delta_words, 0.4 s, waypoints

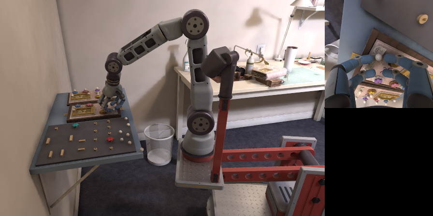R -254 538 1085, -18 97 18, -73 -1 -69, 20, tips 18 -18 131, 18 18 131, -18 15 130, -18 -15 130. Base. Camera 1382, 0 44 90, 100 0 0

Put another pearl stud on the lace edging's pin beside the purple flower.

R right 7 up 21 near 8 close 3t501501500i500499500m500501500r500499500 B500500500
